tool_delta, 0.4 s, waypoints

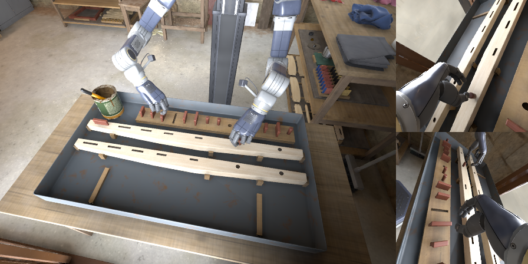R -170 633 592, 0 100 -1, 81 -1 -59, 22, tips 15 28 125, 23 65 125, 7 65 125, -10 41 65, -22 40 59. L 152 633 436, -2 100 -2, 71 3 70, 26, tips 15 -26 124, 24 -67 125, 6 -67 125, -10 -40 66, -21 -39 60. Base. Camera 744, -1 80 59, 100 1 0

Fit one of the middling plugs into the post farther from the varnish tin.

R564567513500501455501t500500500m500499500r500499500l500500500 L500500500500500500501t500500500i500500500m500500500r500500499l500500500
